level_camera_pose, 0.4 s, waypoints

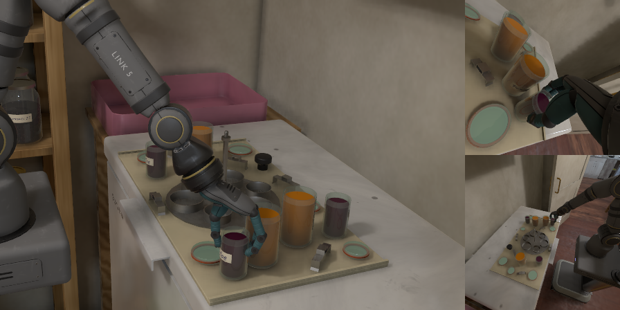R 29 496 817, -1 100 0, 97 1 -24, 39, tips 13 13 104, 18 65 105, 3 64 105. Base. Camera 562, 2 39 92, 100 -5 0
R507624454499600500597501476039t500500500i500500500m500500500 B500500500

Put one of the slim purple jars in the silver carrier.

R502611458499600500597501477023t502530492i499480495m501488497
